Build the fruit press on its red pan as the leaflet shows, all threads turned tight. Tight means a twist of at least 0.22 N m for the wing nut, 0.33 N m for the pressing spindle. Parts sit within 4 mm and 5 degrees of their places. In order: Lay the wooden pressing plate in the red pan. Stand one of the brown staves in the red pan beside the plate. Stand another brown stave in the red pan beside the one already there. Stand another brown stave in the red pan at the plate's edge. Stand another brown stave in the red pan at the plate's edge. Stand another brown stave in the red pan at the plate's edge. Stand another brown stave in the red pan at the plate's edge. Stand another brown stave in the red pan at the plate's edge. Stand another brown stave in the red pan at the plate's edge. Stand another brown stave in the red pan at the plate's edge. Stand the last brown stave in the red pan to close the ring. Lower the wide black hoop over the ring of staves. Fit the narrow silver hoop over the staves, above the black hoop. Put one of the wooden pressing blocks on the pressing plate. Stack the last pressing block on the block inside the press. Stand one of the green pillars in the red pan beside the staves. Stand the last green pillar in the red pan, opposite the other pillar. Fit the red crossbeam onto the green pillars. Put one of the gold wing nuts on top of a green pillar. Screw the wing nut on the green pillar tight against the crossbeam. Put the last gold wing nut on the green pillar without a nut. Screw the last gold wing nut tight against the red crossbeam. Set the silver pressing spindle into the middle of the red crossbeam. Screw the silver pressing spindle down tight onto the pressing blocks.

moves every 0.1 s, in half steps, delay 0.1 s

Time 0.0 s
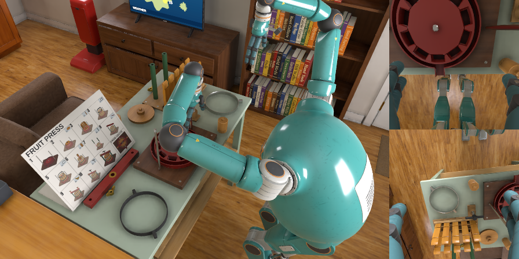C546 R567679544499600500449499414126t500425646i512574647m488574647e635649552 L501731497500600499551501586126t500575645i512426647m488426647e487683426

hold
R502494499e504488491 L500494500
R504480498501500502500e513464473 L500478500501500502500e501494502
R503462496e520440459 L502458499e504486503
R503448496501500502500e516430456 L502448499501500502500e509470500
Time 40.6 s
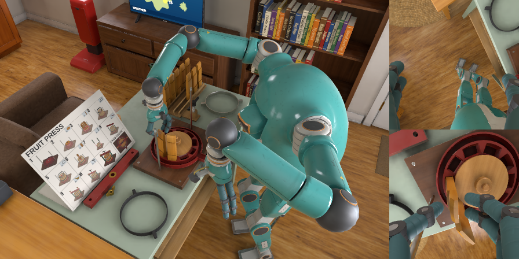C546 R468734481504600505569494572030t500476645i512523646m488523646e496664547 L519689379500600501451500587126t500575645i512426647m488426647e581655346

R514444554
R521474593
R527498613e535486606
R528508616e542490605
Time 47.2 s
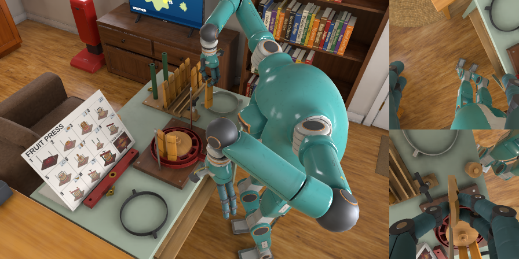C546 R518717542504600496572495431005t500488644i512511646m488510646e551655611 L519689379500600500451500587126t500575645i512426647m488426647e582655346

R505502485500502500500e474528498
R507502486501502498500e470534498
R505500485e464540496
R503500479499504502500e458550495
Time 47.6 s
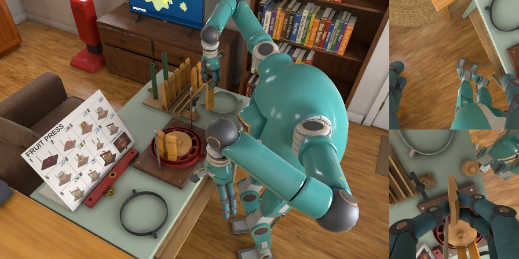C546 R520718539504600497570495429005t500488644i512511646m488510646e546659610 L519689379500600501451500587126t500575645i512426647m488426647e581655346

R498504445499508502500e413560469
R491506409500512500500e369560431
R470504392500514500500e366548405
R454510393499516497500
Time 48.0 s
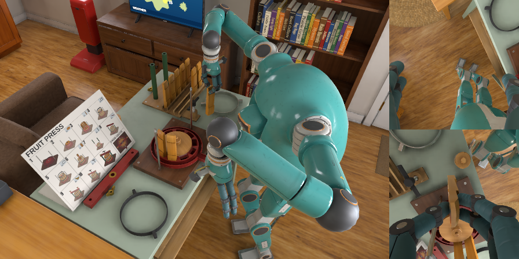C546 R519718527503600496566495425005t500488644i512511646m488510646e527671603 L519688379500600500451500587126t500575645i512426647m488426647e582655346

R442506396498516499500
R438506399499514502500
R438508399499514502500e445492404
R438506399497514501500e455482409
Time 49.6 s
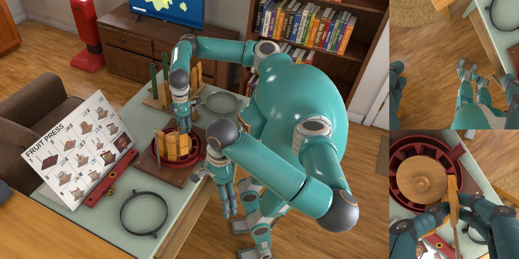C546 R491727477503600493548493413005t500488644i512511646m488510646e496680556 L519689379500600501451500587126t500575645i512426647m488426647e581655346

R500524500
R500524500
R500524500
R500524500
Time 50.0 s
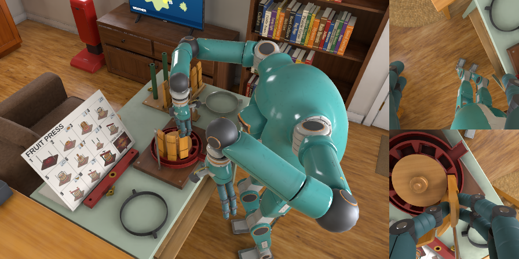C546 R491732477502600492549492413005t500488644i512511646m488510646e496683556 L519689379500600501451500587126t500575645i512426647m488426647e581655346

R500524500
R500522500
R500514500
hold
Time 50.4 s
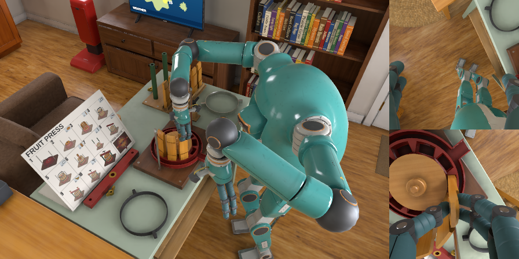C546 R491737477502600492549492413005t500488644i512511646m488510646e496686556 L519689379500600501451500587126t500575645i512426647m488426647e581655346

hold
R500502500t500519491i500484493m500484493
Rt500507497i500494498m500494498
Rt500499500i500501500m500501500
Rt500498500i500502500m500502500
R500504500t500497500i500503500m500503500
Rt500496500i500504500m500504500
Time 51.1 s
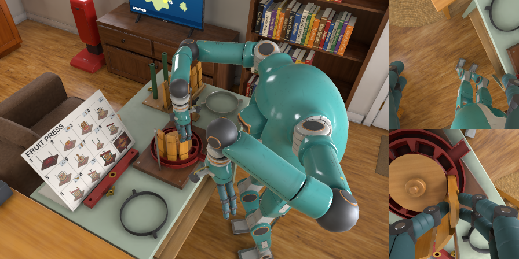C546 R491738477502600492549492413009t500486645i512513646m488512647e496686556 L519689379500600501451500587126t500575645i512426647m488426647e581655346

Rt500494500i500506500m500508500
hold
Rt500497501
R500486500t500494501i500507501m500507500
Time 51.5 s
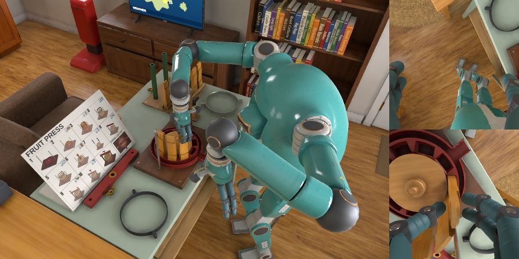C546 R491738477502600492549492413021t500480645i512518646m488519647e496686556 L519689379500600501451500587126t500575645i512426647m488426647e581655346

R500464500
R497450512500496500500i500505500
R492450534500494500500t500498500
R486464565500490500500
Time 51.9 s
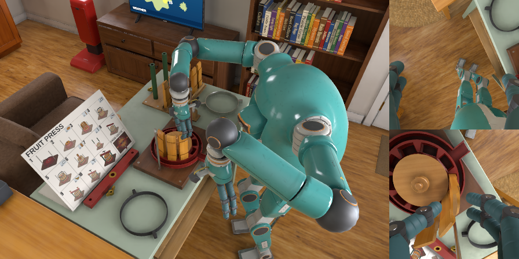C546 R491732478502600492550492414032t500475646i512524647m488524647e496683557 L519689379500600501451500587126t500575645i512426647m488426647e581655346

R478482596502488501500
R474498612503486499500
R474502616503484499500
R472504616502484501500
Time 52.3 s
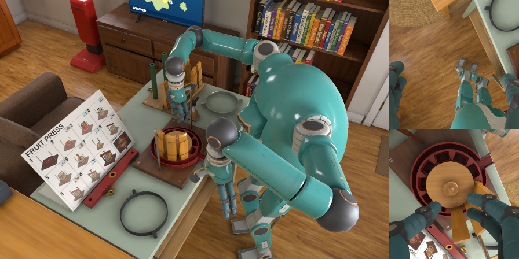C546 R486727500503600493558493419033t500474646i512525646m488525647e502680573 L519689379500600501451500587126t500575645i512426647m488426647e581655346

R472504616502486501500
R475504615502486501500
R479502616502484501500
R488502619500484500500
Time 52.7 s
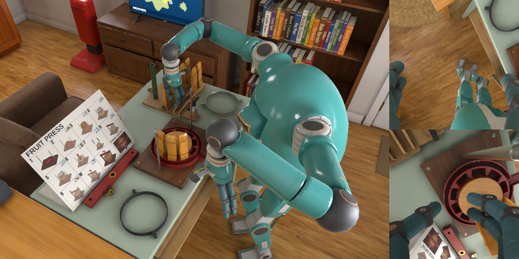C546 R480728526503600494567494426033t500474646i512525646m488525647e514678592 L519689379500600501451500587126t500575645i512426647m488426647e581655346

R501504616500486500500
R514504616502486501500
R529502614502484501500
R539502611502484501500
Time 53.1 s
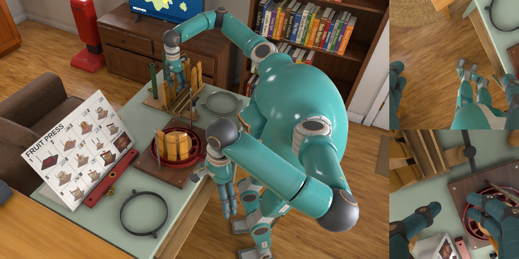C546 R481729551504600495575494434033t500474646i512525646m488525647e530673606 L519689379500600501451500587126t500575645i512426647m488426647e581655346

R544502611502484501500
R545504609503484499500
R545504609503486499500
R545504609500486500500
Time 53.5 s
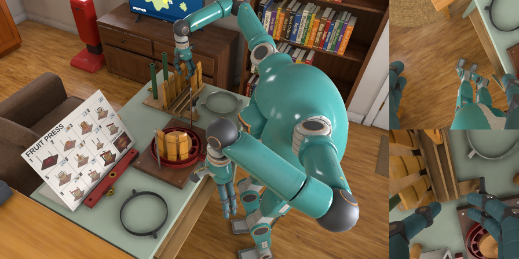C546 R491730576504600496582494443033t500474646i512525646m488525647e551662613 L519689379500600501451500587126t500575645i512426647m488426647e581655346

R546504607500484500500
R539510593502486501500e554464495
R527518567502490501500
R516516541502494501500
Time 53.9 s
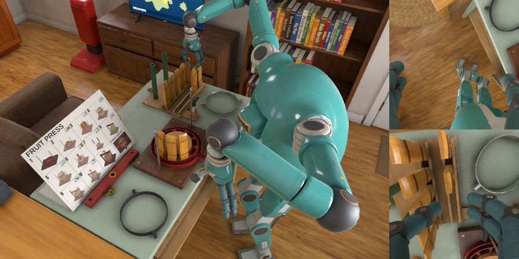C546 R500731597504600497587495452033t500474646i512525646m488525647e567651613 L519689379500600501451500587126t500575645i512426647m488426647e582655346

R507510517
hold
hold
hold
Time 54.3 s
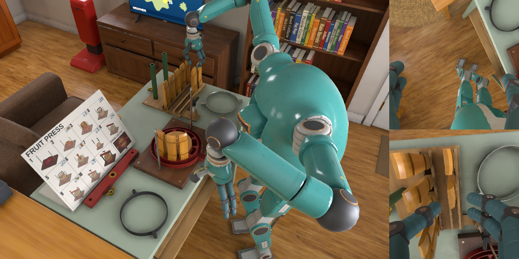C546 R501733601504600497588495453033t500474646i512525646m488525647e569649612 L519689379500600501451500587126t500575645i512426647m488426647e582655346

R496514500500498500500t500505500i500496500m500495500
R496528500500496500500
R497536501t500505500i500496500m500495500
R498536499t500505500i500496500m500495500
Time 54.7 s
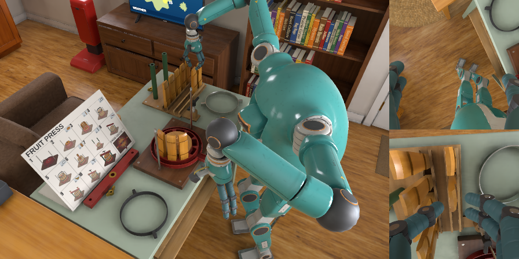C546 R500737601504600498589495455026t500478646i512522646m488521647e568650613 L519689379500600501451500587126t500575645i512426647m488426647e582655346

R500536500t500505500i500496500m500495500
R500532500t500505500i500496500m500495500
R500518500t500505500i500496500m500495500
Rt500505500i500496500m500495500
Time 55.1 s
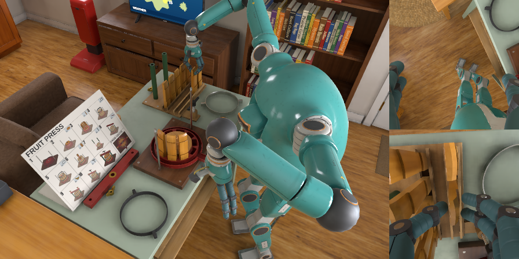C546 R500744601504600498589495455015t500484646i512517646m488516647e565653613 L519689379500600500451500587126t500575645i512426647m488426647e582655346

Rt500505500i500496500m500495500
R500500500t500505500i500496500m500495500
Rt500500499i500495500m500500499
Rt500506497i500496499m500495498
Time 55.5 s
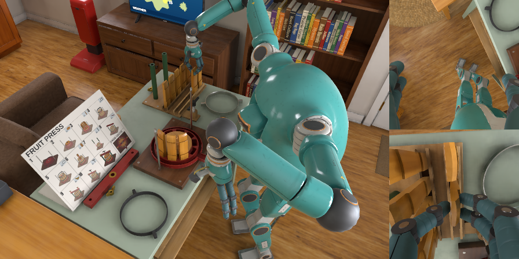C546 R500744601504600498589495455008t500488646i512514647m488512647e565653613 L519689379500600501451500587126t500575645i512426647m488426647e582655346

Rt500517491i500489495m500487494
Rt500527485i500482491m500480490
R500496500t500527484i500481490m500478489
R500476500t500526485
